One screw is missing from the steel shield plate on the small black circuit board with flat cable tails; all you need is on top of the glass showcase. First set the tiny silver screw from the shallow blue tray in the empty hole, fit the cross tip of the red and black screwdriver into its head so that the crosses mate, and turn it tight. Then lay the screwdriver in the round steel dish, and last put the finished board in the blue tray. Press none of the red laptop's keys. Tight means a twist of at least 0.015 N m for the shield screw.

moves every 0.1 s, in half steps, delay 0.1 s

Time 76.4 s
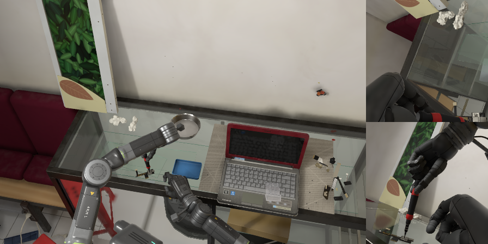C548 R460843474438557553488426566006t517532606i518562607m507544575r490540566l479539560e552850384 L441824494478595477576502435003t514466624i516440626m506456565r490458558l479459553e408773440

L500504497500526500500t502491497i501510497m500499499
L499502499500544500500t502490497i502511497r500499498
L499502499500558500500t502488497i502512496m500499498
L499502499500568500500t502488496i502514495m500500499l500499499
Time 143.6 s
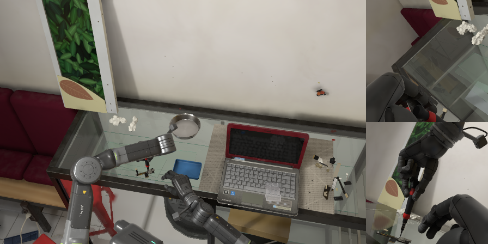C548 R462842475438557554488426566020t515529625i524564626m506564625r490540566l479539560e553849383 L442826495494599509589509455009t514466625i523441626m505443625r490457556l478458551e401766438

hold
L506502497
L511502497
hold
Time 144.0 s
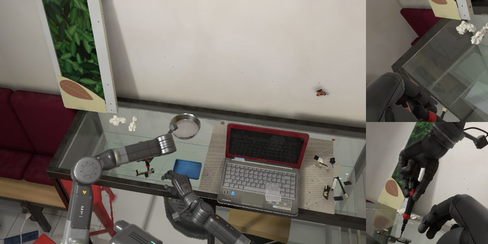C548 R462842475438557554488426566020t515529625i524564626m506564625r490540566l479539560e553849383 L442826494494599508589509455009t514466625i523441626m505443625r490457556l478458551e401766438

L503498497
hold
hold
L498498496
hold
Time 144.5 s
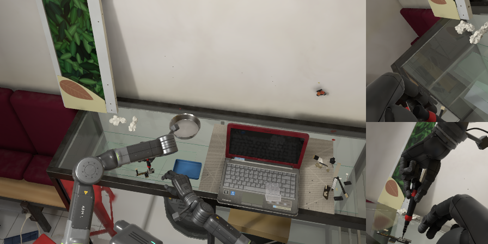C548 R462842475438557554488426566020t515529625i524564626m506564625r490540566l479539560e553849384 L443826494494599508589509455009t514466625i523441626m505443625r490457556l478458551e402766438

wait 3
L497498497
L497500497
hold
L500500497
hold
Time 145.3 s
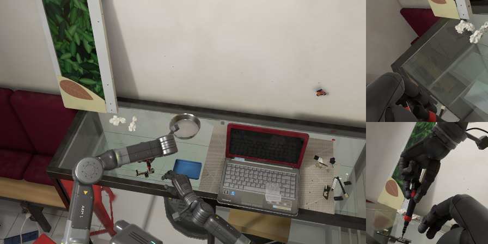C548 R462842475438557554488426566020t515529625i524564626m506564625r490540566l479539560e553849384 L443827494494599508589509455009t514466625i523441626m505443625r490457556l478458551e402766438

hold
hold
hold
L499496499
hold
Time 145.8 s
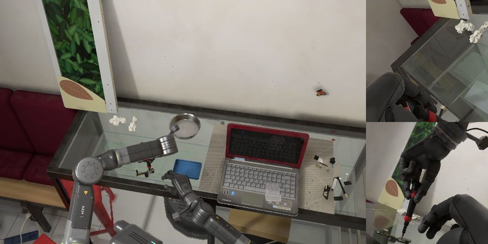C548 R462842475438557554488426566020t515529625i524564626m506564625r490540566l479539560e553849384 L444827494494599508589509455009t514466625i523441626m505443625r490457556l478458551e402766438

L500496497
hold
hold
hold
L497496497
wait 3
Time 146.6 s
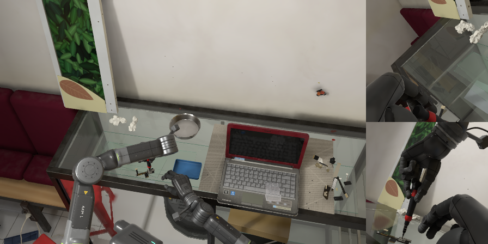C548 R462842475438557554488426566020t515529625i524564626m506564625r490540566l479539560e553849383 L444826494494599508589509455009t514466625i523441626m505443625r490457556l478458551e402766438

hold
L497498500
hold
L496500499
L497502497
hold
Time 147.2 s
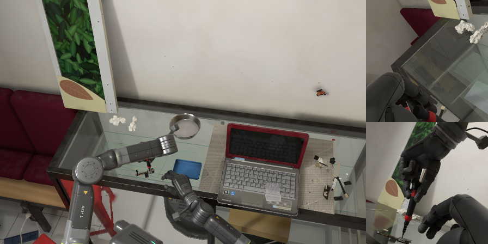C548 R462842475438557554488426566020t515529625i524564626m506564625r490540566l479539560e553849383 L443827494494599508589509455009t514466625i523441626m505443625r490457556l478458551e402766438

hold
L500496497
L500494497
hold
L500494497
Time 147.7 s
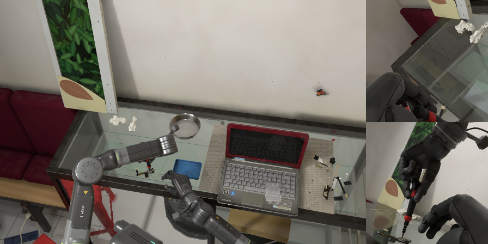C548 R462842475438557554488426566020t515529625i524564626m506564625r490540566l479539560e553849383 L443826494494599508589509455009t514466625i523441626m505443625r490457556l478458551e402766438

L500496497
hold
L499498499
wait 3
L497500497
L497502497
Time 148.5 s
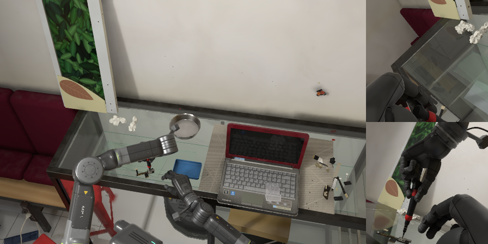C548 R462842475438557554488426566020t515529625i524564626m506564625r490540566l479539560e553849384 L444826494494599508589509455009t514466625i523441626m505443625r490457556l478458551e402766438

L497502497
hold
L499500499
hold
hold
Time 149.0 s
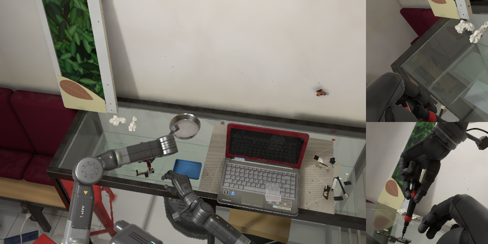C548 R462842475438557554488426566020t515529625i524564626m506564625r490540566l479539560e553849383 L443827494494599508589509455009t514466625i523441626m505443625r490457556l478458551e402766438

hold
L499502499
L499504499
hold
L497504497500502500500
L497504497500514500500
L497504497499528499500
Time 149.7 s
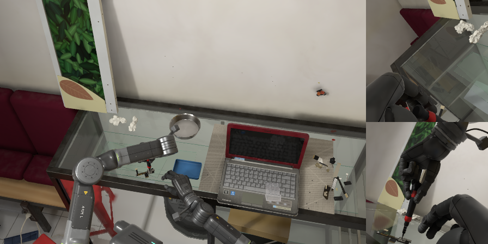C548 R462842474438557554488426566020t515529625i524564626m506564625r490540566l479539560e553849384 L443827494494599509588509454009t514466625i523441626m505443625r490457556l478458551e402767438

L496504496499544499500e456484494
L494504497500554500500
L493504496500560500500
L494504497500562500500
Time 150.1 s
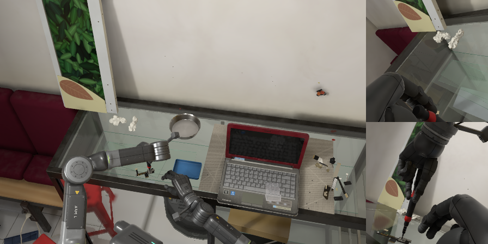C548 R462842475438557554488426566020t515529625i524564626m506564625r490540566l479539560e553849384 L443827494497599510573509433009t514466625i523441626m505443625r490457556l478458551e394764437

L494504497500562500500e430496492
L494504497500560500500t503479492i498516494
L496504496499550499500
L497502497499536499500
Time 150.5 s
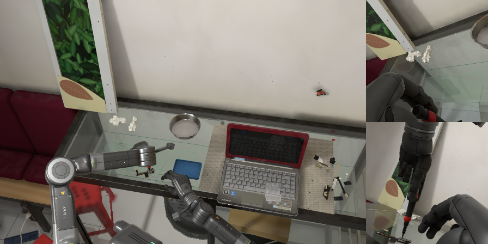C548 R462842475438557554488426566020t515529625i524564626m506564625r490540566l479539560e553849384 L443827494501599510539509408009t514466625i523441626m505443625r490457556l478458551e381763435

L497502497500520500500
hold
hold
L500502497
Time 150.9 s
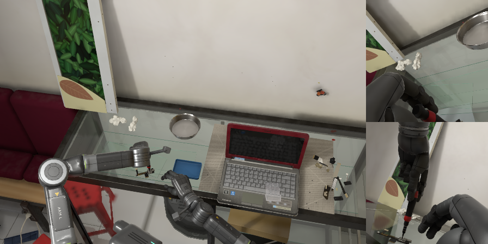C548 R462842475438557554488426566020t515529625i524564626m506564625r490540566l479539560e553849384 L442827494503599510523509403008t513465624i525442626m505443625r490457556l478458551e375764435

Lt506480493i496516494
L499502499500510500500
L496502499499526499500
L493502499499538499500e456512491
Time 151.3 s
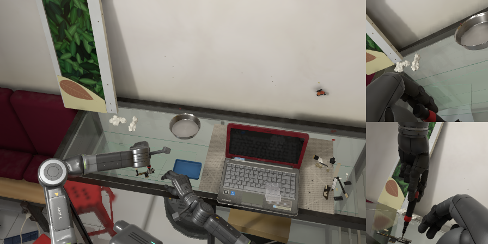C548 R462842475438557554488426566020t515529625i524564626m506564625r490540566l479539560e553849383 L443827494503599510521509403008t514465624i525441626m505443625r490457556l478458551e374764435

L493502499497544497500
L494502497499546499500
L496502499500546497500
L496502499500546497500i496517493e462518491
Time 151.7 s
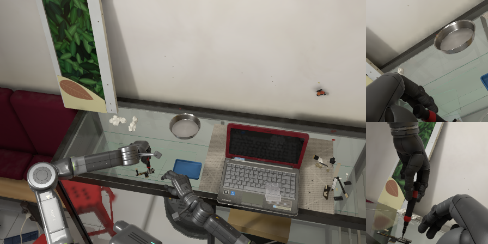C548 R462842475438557554488426566020t515529625i524564626m506564625r490540566l479539560e553849384 L442827494507600507488508401008t514465624i525441626m505443625r490457556l478458551e365767433

L497502500500544497500
L497502500501544499500
L497502500500546500500
L497502500500536500500
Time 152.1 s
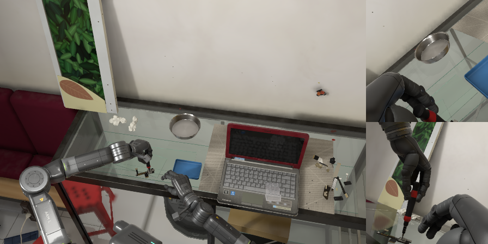C548 R462842475438557554488426566020t515529625i524564626m506564625r490540566l479539560e553849384 L442827494510599505463508408007t514465624i526442626m506443625r490457556l478458551e358771431

L499500499501520499500
hold
Lt507480493i495518493
hold
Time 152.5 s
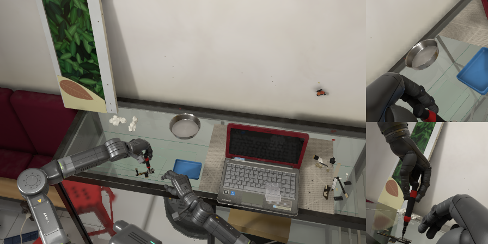C548 R461842475438557554488426566020t515529625i524564626m506564625r490540566l479539560e553849384 L441827494511599504448509415007t514465624i526442626m506443625r490457556l478458551e356774431

L500500497
Le499512504
Le496526507
L500500497499500501500e493540510
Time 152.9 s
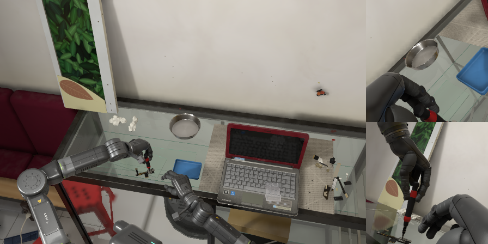C548 R462842475438557554488426566020t515529625i524564626m506564625r490540566l479539560e553849384 L441827494511599504448509415007t514465624i527442626m506444625r490457556l478458551e355775431

Le495544511
Le495538509
L499502499
L499504499
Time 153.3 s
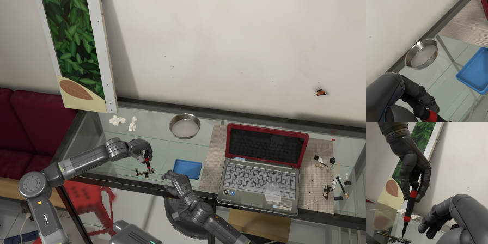C548 R462842475438557554488426566020t515529625i524564626m506564625r490540566l479539560e553849383 L441827494511599503448508415007t514465624i527442626m506444625r490457556l478458551e354782433

L500504497t508480492i493518492
L501504499500502500500
L501504499500516500500
L500504500500532500500i497518493m501502499
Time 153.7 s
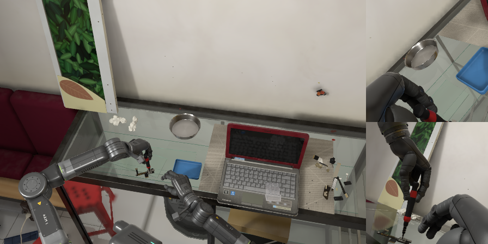C548 R462842474438557554488426566020t515529625i524564626m506564625r490540566l479539560e553849383 L441827494511599503446509416008t516465624i523440626m505445625r490457556l478458551e354783433

L499504501500548500500
L497504503500560500500t503480493m501500500
L497504503500564500500
L500504503500564500500
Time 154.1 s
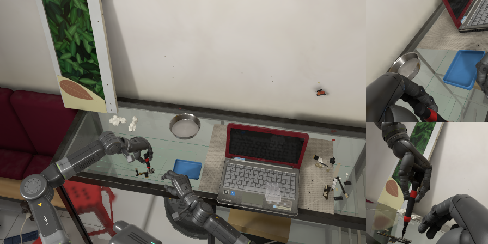C548 R462842475438557554488426566020t515529625i524564626m506564625r490540566l479539560e553849384 L441827495512599500425509435007t518465624i526440627m506445624r490457556l478458551e354788434

L501504501500566500500
L501504501500566500500
L503504500499566501500
L504504501499566501500
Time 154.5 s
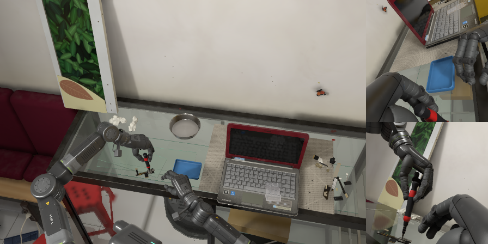C548 R461842475438557554488426566020t515529625i524564626m506564625r490540566l479539560e553849384 L441827496510599494403509480007t517465624i526440627m506445625r490457556l478458551e360794439

L504504501500566500500t502480493i495519492e584500527
L504504501500564500500
L503504500501560501500
L503504500501558501500
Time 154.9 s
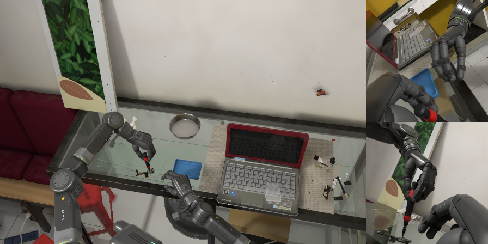C548 R462842475438557554488426566020t515529625i524564626m506564625r490540566l479539560e553849384 L441827496508599490402509519007t516465624i526441626m506445625r490457556l478458551e376795444

L503504500500546503500
L503504497500530503500
L501496501504518501500
L497498497503516500500e580488490
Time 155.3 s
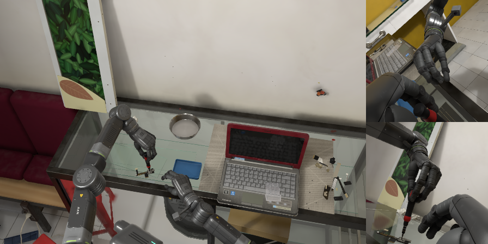C548 R462842475438557554488426566020t515529625i524564626m506564625r490540566l479539560e553849384 L442827497504599489413509548007t515465624i526441626m506444625r490457556l478458551e397793446

L498504490499512501500e569494491
L498504487t506481493m500503499e535498495
Le510500498
hold
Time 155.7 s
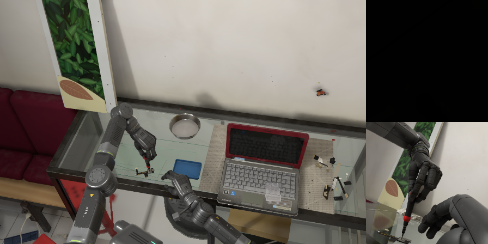C548 R462842474438557554488426566020t515529625i524564626m506564625r490540566l479539560e553849383 L442827496503599489417509555007t514465624i526441626m506444625r490457556l478458551e408791444

L498504496
hold
hold
L503496497504500504500e455504507
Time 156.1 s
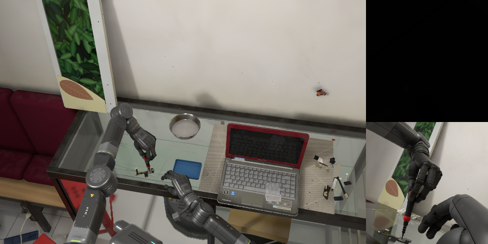C548 R462842475438557554488426566020t515529625i524564626m506564625r490540566l479539560e553849383 L442827496503599489417509555007t515465624i526441626m506444625r490457556l478458551e409791444

L504490493507500504500e418504508
L501490490507500501500
L497492492503496500500
L498496496501478499500
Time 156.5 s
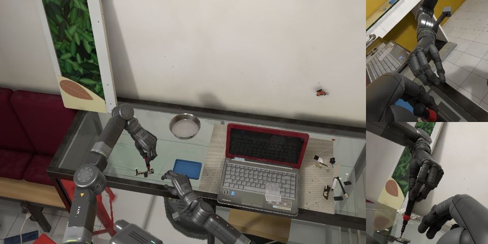C548 R462842475438557554488426566020t515529625i524564626m506564625r490540566l479539560e553849383 L442826495501600492417505555007t515465624i526441626m506444625r490457556l478458551e398791446

L500496497501456499500
L498496496500434500500t507481493m500503498e379510485
L496496496500418500500
L496498496501410499500
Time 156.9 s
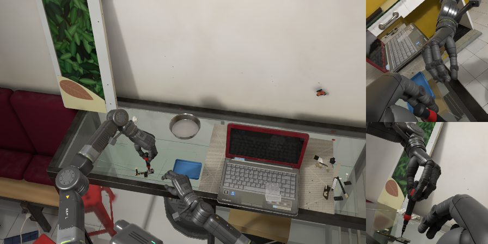C548 R462842475438557554488426566020t515529625i524564626m506564625r490540566l479539560e553849383 L443826496502600493405504531007t515465624i526441626m506444625r490457556l478458551e381793445

L498496496501406499500
L500496494500408497500e423472466
L501496496501408499500
L501496496501410499500
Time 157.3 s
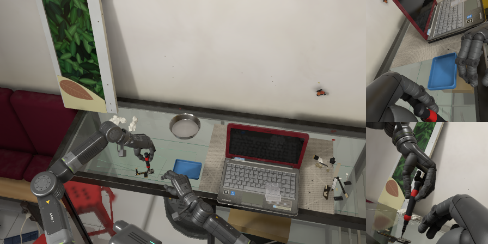C548 R461842475438557554488426566020t515529625i524564626m506564625r490540566l479539560e554849384 L442827495506600496408504461007t515465624i526441626m506444625r490457556l478458551e361791439

L503494494501412499500
L501496496501412499500
L503498497501412499500
L503498497500412500500
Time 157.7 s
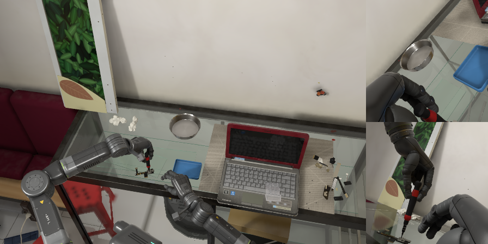C548 R461842475438557554488426566020t515529625i524564626m506564625r490540566l479539560e554849384 L442826495507600502448505415007t515465624i526441626m506444625r490457556l478458551e357781434

L503498497500410500500
L503496497500408500500e570466519
L503496497500408500500
L503498497500406500500e594474520
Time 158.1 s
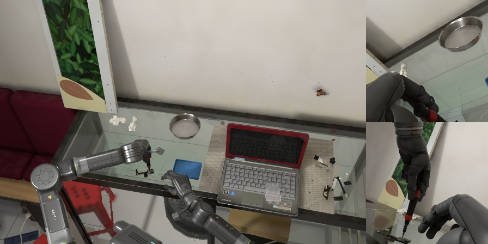C548 R462842475438557554488426566020t515529625i524564626m506564625r490540566l479539560e554849384 L442826495505600506508505400007t515465624i526441626m506444625r490457556l478458551e366775436

L504500496499406501500e605478517
L504498496499406501500e605482511
L503496497499408501500
L503498497499422501500
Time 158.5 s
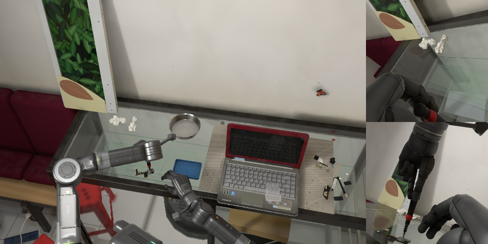C548 R462842475438557554488426566020t515529625i524564626m506564625r490540566l479539560e553849384 L442826495501600508567505426007t515465624i526441626m506444625r490457556l478458551e384770439

L501500496499442501500
L500500494499464501500
L498500496
hold
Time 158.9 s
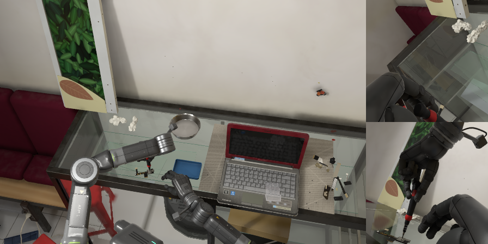C548 R462842475438557554488426566020t515529625i524564626m506564625r490540566l479539560e553849383 L443826495498600507589505454007t515465624i526441626m506444625r490457556l478458551e398772441

hold
hold
L498498496
L496498493
hold
